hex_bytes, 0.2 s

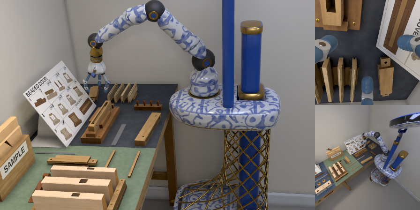R -362 768 1861, -11 99 11, -83 -15 54, 78, tips 0 -51 147, 44 25 147, -35 20 146. Base. Camera 908, -3 43 90, 100 8 0

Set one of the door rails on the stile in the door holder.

7908648167DD7E190E72A800800800800800800800800800800800800
